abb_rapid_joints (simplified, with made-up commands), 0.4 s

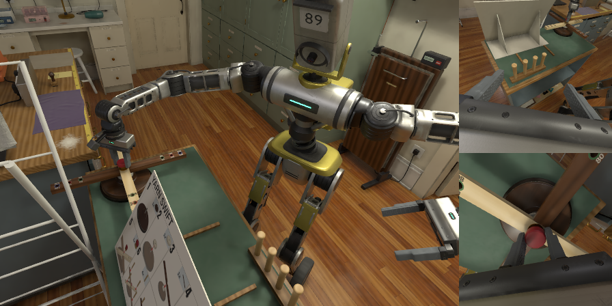R joints 69 58 -63 69 -103 94 -14, 501 -443 116, 0 0 -100, 38 -93 0, 34. L joints 60 110 -64 109 -22 62 -85, 351 365 285, 41 -77 -49, -90 -43 -7, 110. Torso joints 408. Base. Camera 873 288 783, -63 -45 -63, -62 79 5
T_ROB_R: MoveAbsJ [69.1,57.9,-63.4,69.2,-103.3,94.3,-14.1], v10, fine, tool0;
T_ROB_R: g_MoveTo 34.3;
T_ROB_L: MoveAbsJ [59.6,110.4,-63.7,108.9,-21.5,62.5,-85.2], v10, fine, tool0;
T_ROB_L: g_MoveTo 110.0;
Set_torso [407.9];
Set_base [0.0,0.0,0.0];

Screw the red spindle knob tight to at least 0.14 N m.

T_ROB_R: MoveAbsJ [67.6,57.3,-60.6,68.7,-104.7,95.3,37.7], v30, fine, tool0;
T_ROB_R: g_MoveTo 26.4;
T_ROB_L: MoveAbsJ [59.6,110.4,-63.7,108.9,-21.6,62.5,-85.1], v10, fine, tool0;
